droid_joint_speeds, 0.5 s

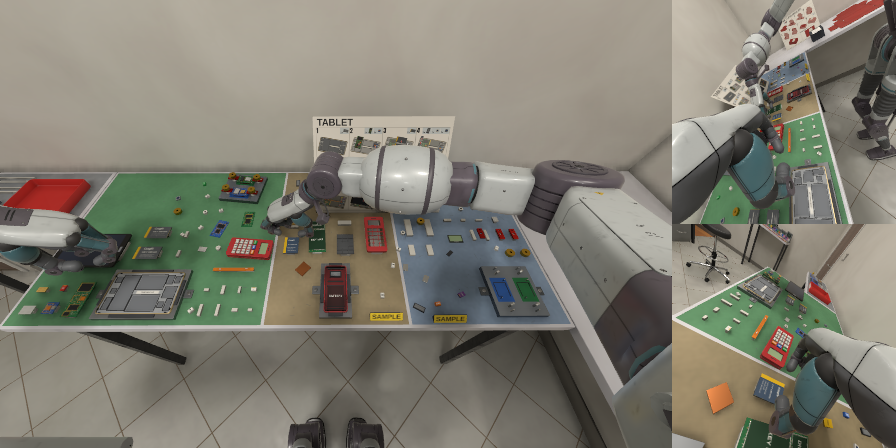R joints 79 27 -91 103 74 -47 -11, 549 135 53, 1 -1 -100, 9 100 -1, 28, tips 24 24 134, 24 92 135, 9 54 93. L joints 98 108 -96 123 119 -63 -64, 357 476 224, 0 0 -100, -34 94 0, 8, tips 24 -38 133, 26 -79 135, 9 -54 93. Torso joints 553. Base. Head 0 53. Camera 123 1 665, 60 0 -80, 0 -100 0

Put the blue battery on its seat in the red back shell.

[0.00, -0.03, 0.00, -0.05, 0.08, -0.01, -0.13, 0.76, 0.000, 0.000, 0.000, 0.000, 0.000, 0.000, 0.000, 0.000, 0.000, 0.00, 0.00, 0.00, 0.00, 0.00, 0.00, 0.00, 0.93, 0.000, 0.000, 0.000, 0.000, 0.000, 0.000, 0.000, 0.000, 0.000, 0.000, 0.000, 0.000, 0.000, 0.00, 0.00]
